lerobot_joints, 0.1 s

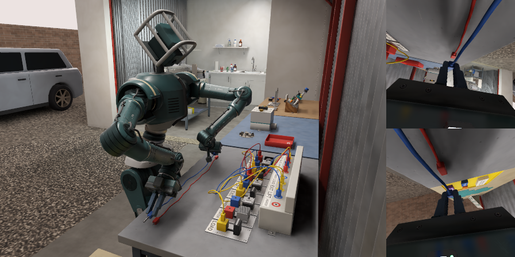R joints 76 66 -128 135 40 -112 -5, 227 -412 61, 0 -77 -64, 100 -1 1, 14. L joints 88 9 -135 124 87 -99 31, 230 218 60, -1 77 -63, -100 -3 -1, 14. Torso joints 472. Base. Camera 695 -1114 603, -39 88 -28, 91 41 1
{"right_j1.pos": 75.5, "right_j2.pos": 65.6, "right_j3.pos": -128.3, "right_j4.pos": 135.0, "right_j5.pos": 39.5, "right_j6.pos": -111.8, "right_j7.pos": -5.0, "right_grip.pos": 12, "left_j1.pos": 87.8, "left_j2.pos": 9.0, "left_j3.pos": -134.8, "left_j4.pos": 123.6, "left_j5.pos": 86.7, "left_j6.pos": -98.7, "left_j7.pos": 30.6, "left_grip.pos": 13, "t1.pos": 471.8, "forward.pos": 0.0, "left.pos": 0.0, "turn_left.pos": 0.0}

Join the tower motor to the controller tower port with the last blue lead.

{"right_j1.pos": 81.8, "right_j2.pos": 68.1, "right_j3.pos": -121.3, "right_j4.pos": 135.8, "right_j5.pos": 47.2, "right_j6.pos": -110.2, "right_j7.pos": -9.7, "right_grip.pos": 0, "left_j1.pos": 94.9, "left_j2.pos": 14.1, "left_j3.pos": -130.1, "left_j4.pos": 123.7, "left_j5.pos": 88.0, "left_j6.pos": -98.0, "left_j7.pos": 24.8, "left_grip.pos": 0, "t1.pos": 471.6, "forward.pos": 0.0, "left.pos": 0.0, "turn_left.pos": 0.0}
